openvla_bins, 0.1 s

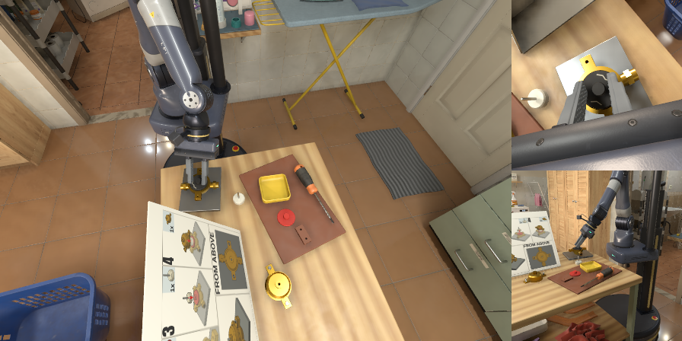R -168 25 670, -9 93 37, -99 -12 7, 29. Base. Camera 1507, 0 -54 -84

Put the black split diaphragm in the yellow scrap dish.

128 128 128 128 128 128 67 128 128 128
